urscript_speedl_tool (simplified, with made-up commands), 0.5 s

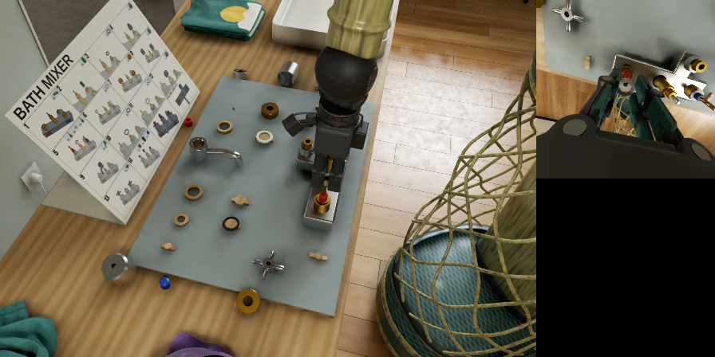R 111 651 538, -1 100 0, 26 0 97, 24. Camera 797, 0 78 63, 100 0 0

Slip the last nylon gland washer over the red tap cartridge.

speedl(in_tool([0.001, 0.000, 0.069, -0.02, -0.01, 0.00]), a=5)
rq_move(255)
